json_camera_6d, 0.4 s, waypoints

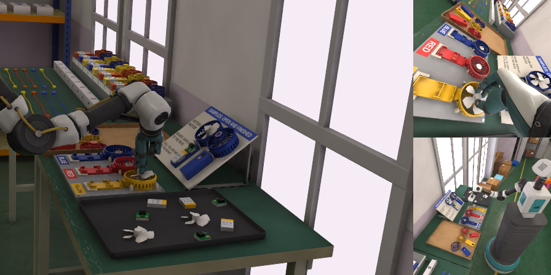R -185 83 1719, -9 96 28, -14 -29 95, 10, tips 15 29 124, 24 55 126, 6 52 125, -10 43 56, -22 41 51. Base. Camera 645, 9 -96 -28
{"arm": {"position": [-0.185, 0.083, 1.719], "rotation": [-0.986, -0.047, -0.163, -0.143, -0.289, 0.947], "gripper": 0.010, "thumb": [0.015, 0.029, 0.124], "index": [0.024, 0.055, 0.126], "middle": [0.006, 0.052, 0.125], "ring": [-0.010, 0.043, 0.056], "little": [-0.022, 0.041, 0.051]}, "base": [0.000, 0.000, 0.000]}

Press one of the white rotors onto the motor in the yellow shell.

{"arm": {"position": [-0.185, 0.093, 1.723], "rotation": [-0.994, -0.066, -0.082, -0.060, -0.286, 0.956], "gripper": 0.000, "thumb": [0.017, 0.046, 0.119], "index": [0.021, 0.044, 0.122], "middle": [0.006, 0.046, 0.122], "ring": [-0.011, 0.043, 0.056], "little": [-0.021, 0.041, 0.051]}, "base": [0.000, 0.000, 0.000]}
